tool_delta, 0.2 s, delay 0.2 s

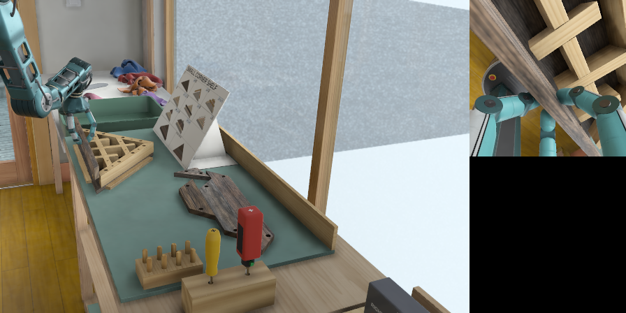R -493 635 1586, 19 97 -16, 77 -25 -58, 17, tips 0 -16 150, 18 10 152, -13 7 151. Base. Camera 725, 2 39 92, 100 -4 0

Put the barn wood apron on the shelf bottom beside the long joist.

R502494528499500500485t500506497i486492493m509495495 B500500500
